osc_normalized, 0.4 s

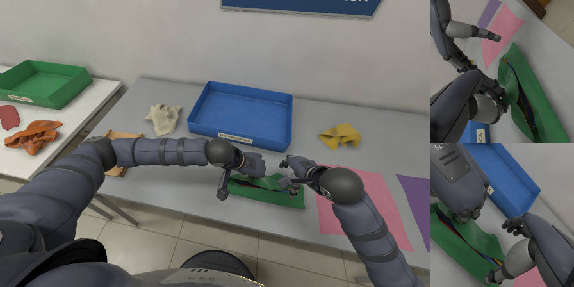R 418 -175 119, 1 1 -100, 98 17 2, 92, tips 15 -7 124, 21 101 125, 4 100 125, -13 101 122, -28 100 105. L 431 -56 88, 31 1 -95, -6 100 -1, 0, tips 15 -45 122, 21 -58 125, 4 -56 125, -12 -53 121, -27 -55 109. Base. Head 10 52. Camera 124 13 642, 60 11 -79, 17 -98 0

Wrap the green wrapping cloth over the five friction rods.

[0.001, 0.141, -0.066, -0.004, -0.004, -0.308, -1.00, 0.000, -0.031, -0.007, 0.001, 0.031, -0.007, -0.001, 0.027, 0.001, -0.001, 0.028, -0.006, 0.000, 0.016, -0.005, 0.000, 0.000, 0.000, 0.000, 0.000, 0.000, 1.00, 0.000, 0.000, 0.000, 0.000, 0.000, 0.000, 0.000, 0.000, 0.000, 0.000, 0.000, 0.000, 0.000, 0.000, 0.000, 0.000, 0.000, 0.000, 0.000, 0.000]
